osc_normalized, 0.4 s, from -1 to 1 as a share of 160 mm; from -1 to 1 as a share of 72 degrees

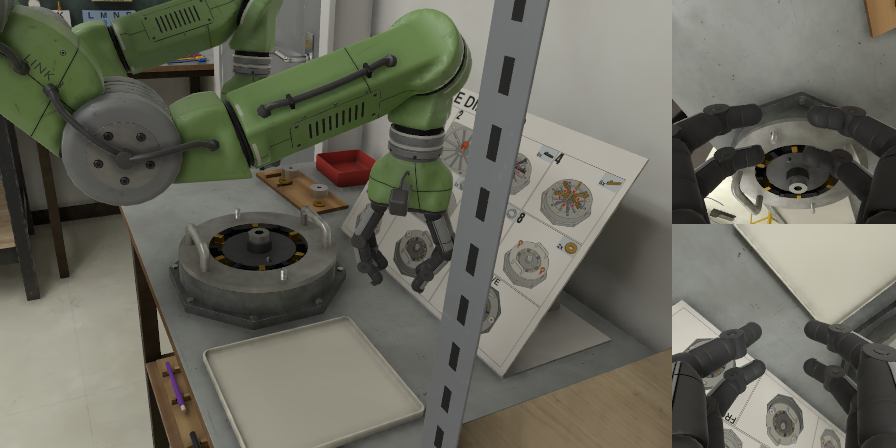R 455 -301 111, 0 0 -100, -63 78 0, 34, tips 18 -25 146, 18 25 147, -18 25 147, -18 -25 146. L 452 68 117, -9 -9 -99, 84 -54 -3, 31, tips 19 24 131, 18 -24 131, -18 -23 131, -18 23 131. Base. Camera 15 -735 472, 55 71 -44, 80 -59 6

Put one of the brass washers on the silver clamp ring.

[0.006, -0.010, -0.006, 0.000, 0.000, 0.000, 0.47, 0.000, 0.000, 0.000, 0.000, 0.000, 0.000, 0.000, 0.000, 0.000, 0.000, 0.000, 0.000, 0.006, -0.010, -0.002, 0.000, 0.000, 0.000, 0.49, 0.000, 0.000, 0.000, 0.000, 0.000, 0.000, 0.000, 0.000, 0.000, 0.000, 0.000, 0.000, 0.143, -0.042, -0.126]
